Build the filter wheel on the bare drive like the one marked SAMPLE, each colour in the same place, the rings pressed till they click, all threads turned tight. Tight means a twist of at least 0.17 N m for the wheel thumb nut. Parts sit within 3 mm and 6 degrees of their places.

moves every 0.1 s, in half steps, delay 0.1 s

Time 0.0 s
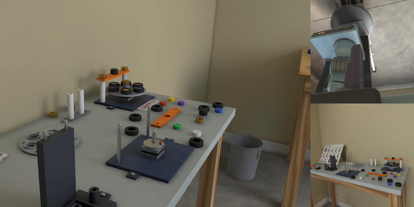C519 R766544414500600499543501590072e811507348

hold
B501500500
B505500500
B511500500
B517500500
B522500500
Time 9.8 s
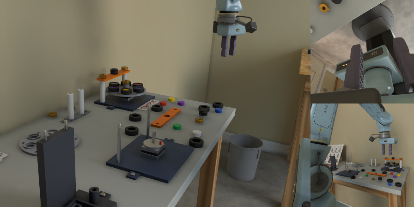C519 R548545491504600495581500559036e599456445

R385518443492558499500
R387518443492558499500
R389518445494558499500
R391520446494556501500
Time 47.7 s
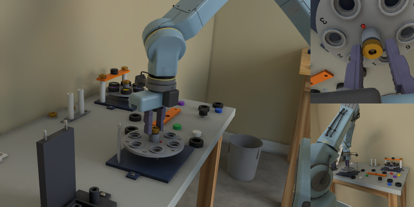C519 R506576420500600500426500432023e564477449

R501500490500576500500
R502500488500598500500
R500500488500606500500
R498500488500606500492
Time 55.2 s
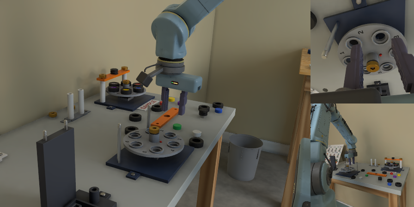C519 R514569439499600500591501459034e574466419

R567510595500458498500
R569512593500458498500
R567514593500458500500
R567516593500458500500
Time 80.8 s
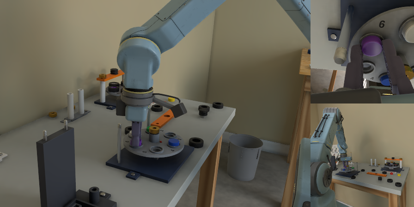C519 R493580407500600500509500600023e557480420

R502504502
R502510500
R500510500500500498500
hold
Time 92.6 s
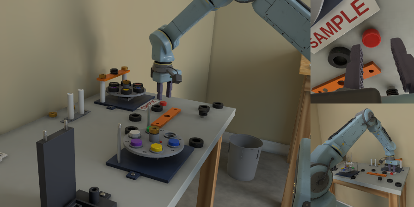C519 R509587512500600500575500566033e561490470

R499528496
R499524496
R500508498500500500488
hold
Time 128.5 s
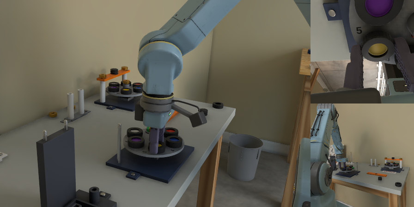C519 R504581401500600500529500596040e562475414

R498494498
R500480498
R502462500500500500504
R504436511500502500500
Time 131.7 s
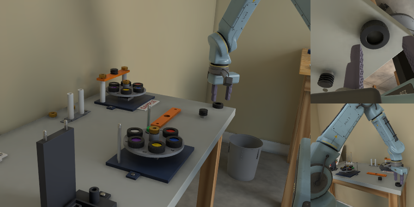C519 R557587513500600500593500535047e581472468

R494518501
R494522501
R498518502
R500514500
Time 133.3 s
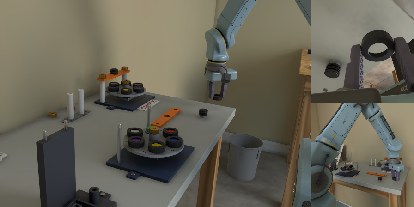C519 R550579504500600500590500544036e582467459

R435460404500472498500
R435466404500470500500
R436470402498470502500
R434472399498470500500
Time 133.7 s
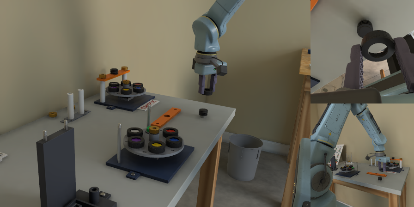C519 R538572485500600500579500561036e582463446

R434474399500472500500
R434476401500472500500
R434478399500470500500
R432482397500470500500
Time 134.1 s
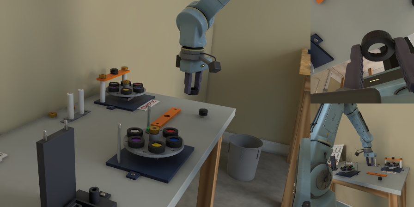C519 R522565460501600500562499579036e580462436

R432484397500470502500
R434488399500470502500
R432492397498470500500
R436502402500472500500
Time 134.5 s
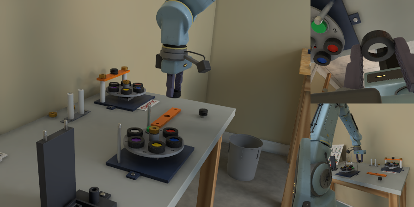C519 R508562437500600500542500591036e574465428

R454534429500480500500
R476562460500488500500
R486570482
R497554495
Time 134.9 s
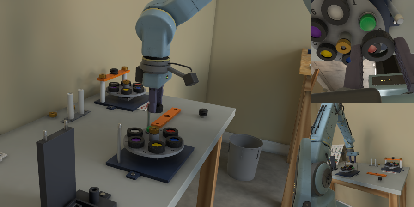C519 R501572426501600501532499595036e565472424

R502528502
R502508502
hold
hold
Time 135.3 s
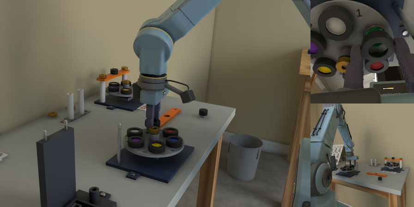C519 R501577426500600501532499595036e563474424

R498510500
R498518500
R498520500
R500516500
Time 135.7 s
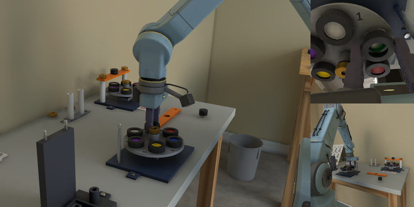C519 R501580426500600501532499595036e562475424

hold
hold
R500504500498500500500
hold
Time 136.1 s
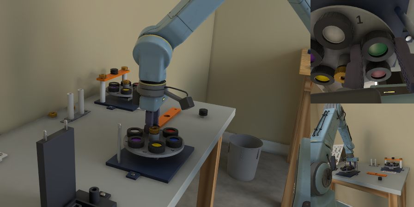C519 R501581426500600500532500595036e561475425

hold
R500504498500500500510
R501504496500500500506
R501502496
R501498496
R501484496
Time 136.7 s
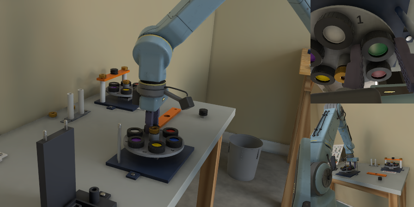C519 R501581425500600500532500595037e561475424

R500470500
R501476510
R504494517500500500478
R504502513
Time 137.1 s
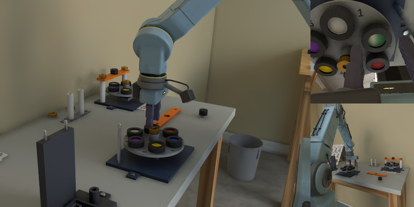C519 R501576427500600500532500595036e564473425

R501502504
hold
hold
hold
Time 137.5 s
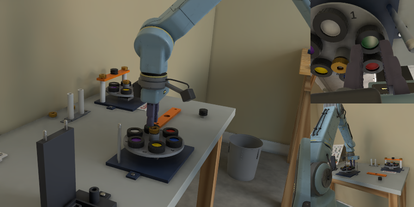C519 R501577427500600500532500595021e563473426

R500512500
R500522500
R500526500
R500532500
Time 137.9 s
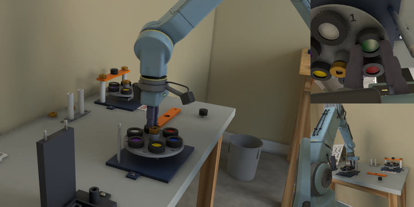C519 R501578427500600500532500595021e562474426

R500534500
hold
hold
R500508500
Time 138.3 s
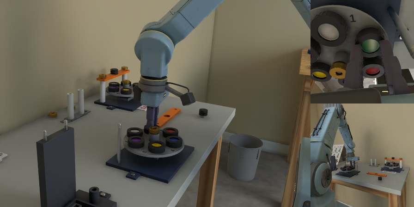C519 R501579427500600500532500595021e562474425

R494488497
R470482485
R447486474
R452500469
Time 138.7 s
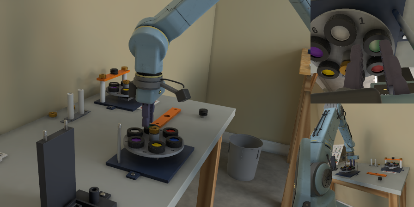C519 R495576424500600500532500595021e560477424

R470506469
R485512480
R495522493
R500526502
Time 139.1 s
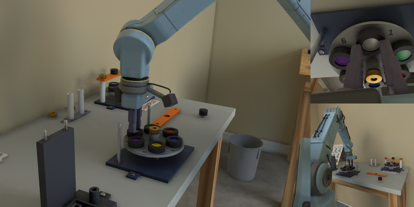C519 R491578420500600500532500595021e557480422

R502534502
R502536502
R502536502
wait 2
R502510502
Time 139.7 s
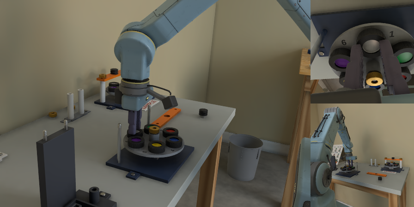C519 R491579420499600500532500595021e556480421

R501488496
R498482469
R496486443
R502500442
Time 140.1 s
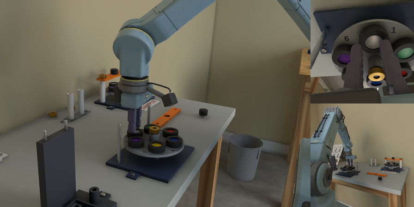C519 R491576415500600500532500595021e557479418

R510506457
R509512477
R503520492
R500530500
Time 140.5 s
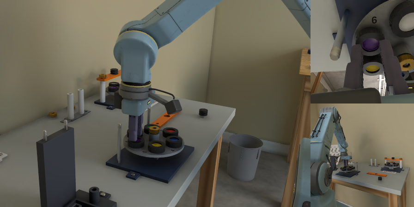C519 R492578407500600500532500595021e557480415

R500536502
R500538502
hold
hold
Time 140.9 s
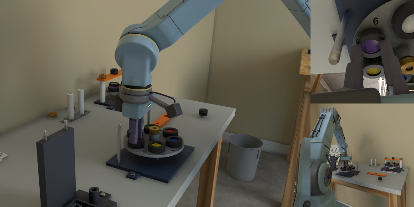C519 R492579407499600500532500595021e557480415

R500512502
R504488499
R525482483
R547486467
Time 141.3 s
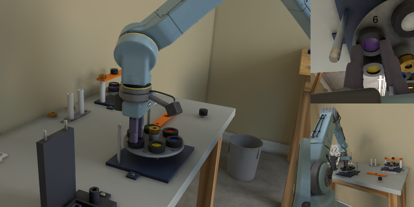C519 R496576405500600500532500595021e560478414

R553498471
R542504488
R522512499
R506522499
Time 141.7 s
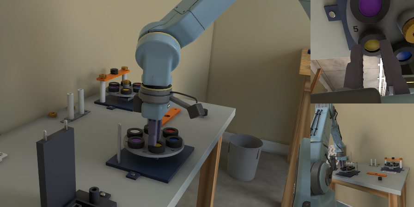C519 R504578403500600500532500595021e564474413

R500530498
R500536500
R500538500
hold
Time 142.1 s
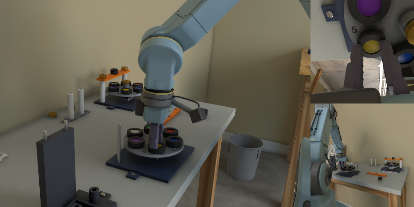C519 R504579402499600501532500595021e564474412

hold
R500510500
R506488503
R531482513
R553486526
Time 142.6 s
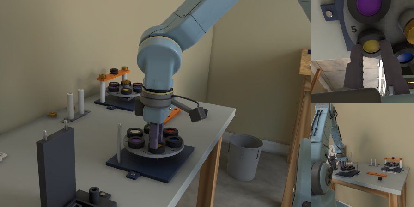C519 R507577404501600500532499595021e567472413

R546498531
R530506531
R514514518
R505520507
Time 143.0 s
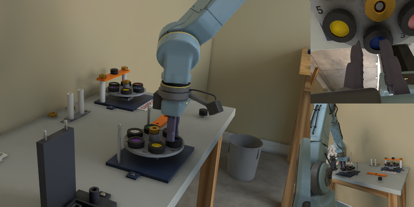C519 R514577409500600500532500595021e570469417

R500526500
R498534500
R500536500
hold
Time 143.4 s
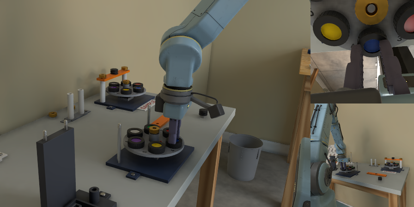C519 R514579410500600500532500595021e569469416

hold
R500508502
R499488506
R503482533
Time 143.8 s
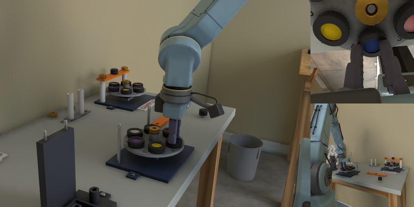C519 R514578410501600500532499595021e570469417

R505486559
R497500560
R488506543
R489514521
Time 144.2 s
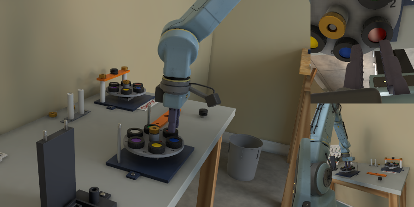C519 R513577422500600500532500595021e570468423

R497520506
R500526500
R500532500
R500534500
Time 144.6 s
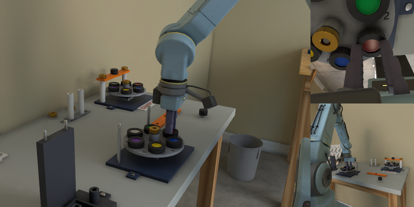C519 R513579422499600501532500595021e569469423

hold
hold
R500506500
R498476502498500500507
R482444515499500504500
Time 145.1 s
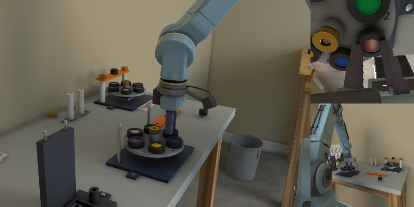C519 R512578422501600500532500595021e570469423

R463428533501502506500
R437442556503504508500
R421460571504506511500
R409476582506508511500
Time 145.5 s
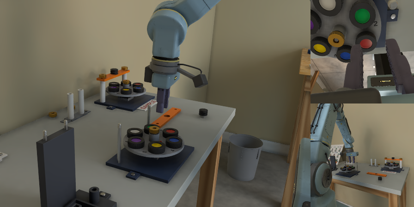C519 R502565431495600501534500594028e570468427

R407488583506508513500
R407496581504508513500
R407500583506508513500
R407506581506506513500
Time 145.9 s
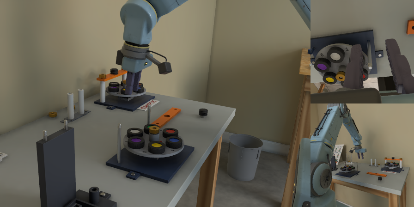C519 R481562449486599506540500592028e559478434

R410508580506506513500
R409512582506508513500
R410516580506508513500
R419518571506506511500
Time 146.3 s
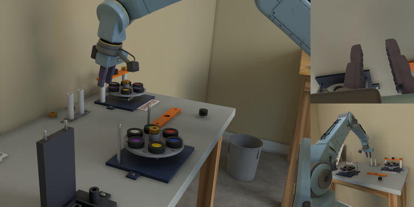C519 R461564467478597511545500590028e546495442

R429520560504504511500
R442520548505504509500
R456522538503504507500
R472518522501502504500
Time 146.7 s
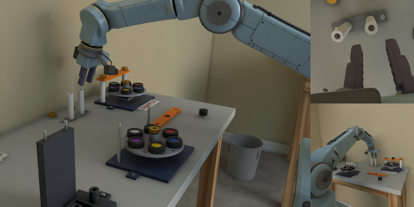C519 R445569480472595516548500588028e537514449

hold
R498500502
hold
R498502500
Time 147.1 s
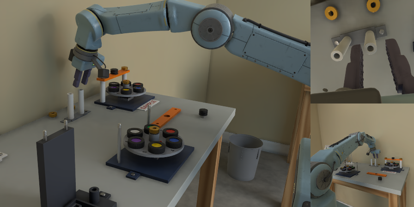C519 R444570482471594516548500588028e536518450

R501506496
R505514493
R505530493
R501546496
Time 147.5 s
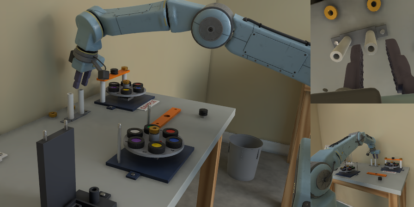C519 R444573480471594516548500588028e537516449

R500544500
R500524500500500500484
R500508500
R500504502
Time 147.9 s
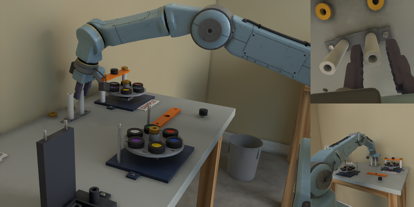C519 R444579481471594516548500588018e536518449

hold
hold
R500468498500500500492
R503434496500502500500
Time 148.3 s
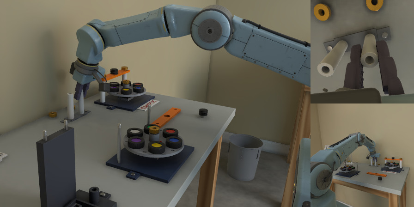C519 R444579481471594516548500588017e536517449

R511420479500514502500
R520430460500528500500
R531440438500544500500
R542452419500558500500
